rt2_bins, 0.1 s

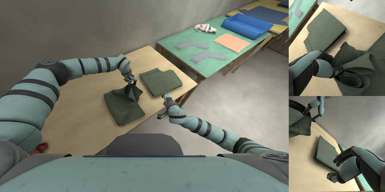R 391 -128 102, 37 3 -93, 93 7 37, 30, tips 12 18 105, 18 61 105, 4 60 105. L 500 104 105, -24 37 -90, -49 76 44, 1, tips 14 -44 102, 17 -58 105, 4 -56 104. Base. Head 0 56. Camera 83 0 657, 52 0 -85, 0 -100 0

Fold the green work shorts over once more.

0 128 128 128 128 128 128 161 128 128 128 128 128 128 128 128 128 131 124 119 130 129 128 255 128 128 128 128 128 128 128 128 128 128 128 128 128 128
